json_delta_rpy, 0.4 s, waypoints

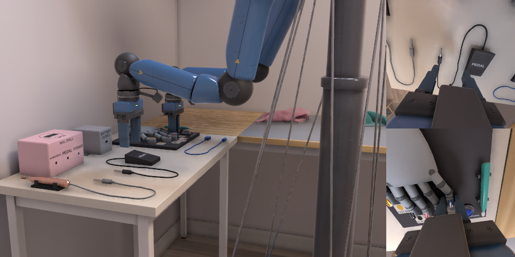R 528 -151 28, 0 0 -100, 11 -99 0, 22. L 446 272 93, 0 0 -100, 12 -99 0, 60. Base. Camera -258 1288 387, 43 -88 -21, -90 -44 0

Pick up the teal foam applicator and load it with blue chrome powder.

{"right": {"position": {"x": 2.3, "y": -6.7, "z": 29.5}, "rotation": {"roll": -0.2, "pitch": -0.2, "yaw": 0.3}, "grip": 0.34}, "left": {"position": {"x": -0.6, "y": -0.7, "z": -0.6}}, "base": {"forward": -0.1, "left": 0.0, "turn_left": 0.0}}
